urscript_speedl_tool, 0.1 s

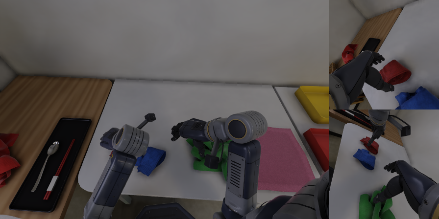R 80 503 238, 0 100 0, -82 0 57, 96, tips 15 -10 123, 21 102 125, 4 104 125, -12 105 121, -28 103 103. L -166 556 260, -1 100 1, 80 2 -60, 88, tips 15 5 124, 21 -98 126, 4 -98 125, -13 -99 122, -27 -96 107. Base. Head -6 52. Camera 1371, 0 78 62, 100 0 0

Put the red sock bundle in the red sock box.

speedl(in_tool([0.000, 0.000, 0.000, 0.00, 0.00, 0.00]), a=5) # right
rq_move(0) # right
set_thumb([0.000, 0.000, 0.000]) # right
set_index([0.000, 0.000, 0.000]) # right
set_middle([0.000, 0.000, 0.000]) # right
set_ring([0.000, 0.000, 0.000]) # right
set_little([0.000, 0.000, 0.000]) # right
speedl(in_tool([0.002, -0.004, 0.065, 0.00, 0.00, 0.00]), a=5) # left
rq_move(23) # left
set_thumb([0.000, 0.000, 0.000]) # left
set_index([0.000, 0.000, 0.000]) # left
set_middle([0.000, 0.000, 0.000]) # left
set_ring([0.000, 0.000, 0.000]) # left
set_little([0.000, 0.000, 0.000]) # left
set_base([0.000, 0.000, 0.00])
set_head([0.00, 0.00])
